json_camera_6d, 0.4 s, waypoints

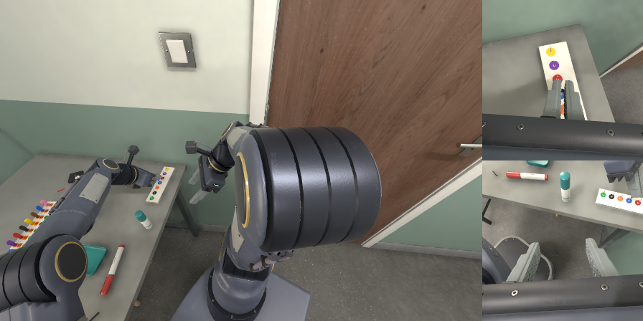R -142 89 562, -62 63 47, -23 -72 66, 60. L -343 65 758, 26 12 96, 90 32 -29, 4. Camera 659, 0 -67 -74
{"right": {"position": [-0.142, 0.089, 0.562], "rotation": [-0.754, -0.294, -0.587, -0.231, -0.718, 0.657], "gripper": 0.060}, "left": {"position": [-0.343, 0.065, 0.758], "rotation": [0.339, -0.940, 0.028, 0.903, 0.317, -0.290], "gripper": 0.004}}

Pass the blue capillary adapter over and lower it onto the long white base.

{"right": {"position": [-0.142, 0.089, 0.562], "rotation": [-0.755, -0.289, -0.588, -0.234, -0.719, 0.654], "gripper": 0.060}, "left": {"position": [-0.343, 0.072, 0.765], "rotation": [0.345, -0.938, 0.024, 0.899, 0.324, -0.294], "gripper": 0.000}}
